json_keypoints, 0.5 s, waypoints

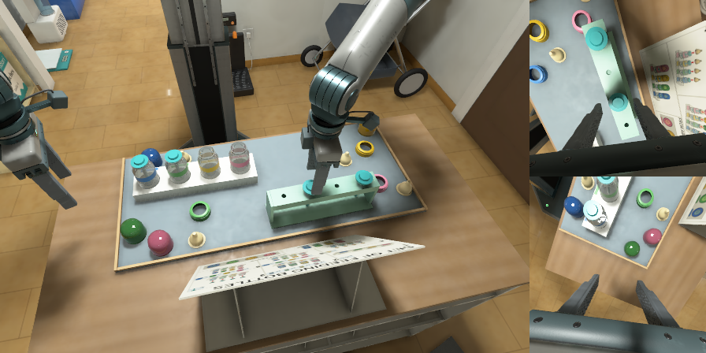R 658 -257 222, 0 0 -100, 93 36 0, 76. L 650 292 157, 0 0 -100, 100 -7 0, 64. Base. Camera 1077 115 764, -59 8 -80, 12 99 1
{"right": {"points": [658.5, -256.3, 342.4, 613.5, -273.7, 222.5, 703.4, -239.4, 222.4]}, "left": {"points": [649.8, 292.1, 277.4, 691.7, 289.7, 157.3, 607.6, 295.2, 157.4]}, "base": [0.0, 0.0, 0.000]}

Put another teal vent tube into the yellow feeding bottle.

{"right": {"points": [658.6, -257.0, 342.3, 613.4, -273.5, 222.3, 703.6, -239.8, 222.3]}, "left": {"points": [651.3, 291.6, 246.7, 693.1, 289.1, 126.6, 609.1, 294.6, 126.8]}, "base": [-0.4, 0.7, 0.000]}
